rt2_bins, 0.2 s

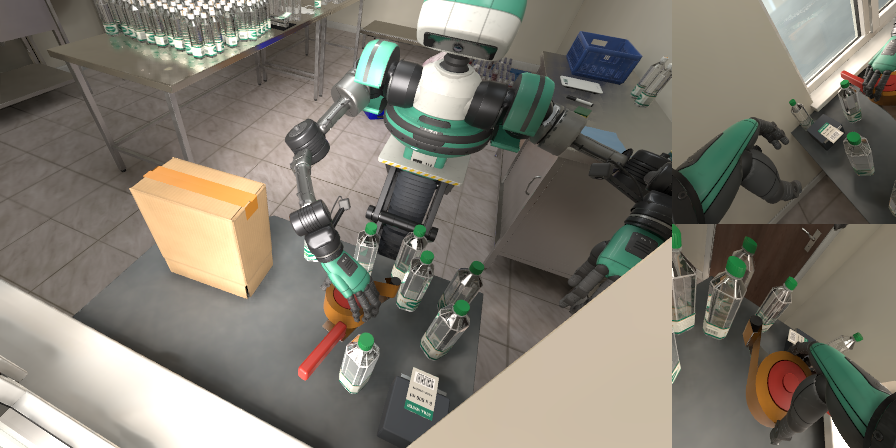R 589 -33 172, 1 -1 -100, 15 99 -1, 96, tips 1 -11 121, 22 108 122, 3 107 123, -14 103 120, -31 91 108. L 519 336 352, 11 -12 -99, -96 24 -13, 57, tips 15 -11 125, 24 -83 125, 6 -83 125, -10 -40 66, -21 -39 60. Base. Camera 971 45 792, -66 -23 -72, -40 91 8

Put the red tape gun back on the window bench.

0 128 128 102 127 128 128 19 128 128 128 128 128 128 128 128 128 128 128 128 128 128 128 128 128 128 128 128 128 103 128 128 128 128 128 128 128 128 128 128 128 128 128 128 128 128 128 128
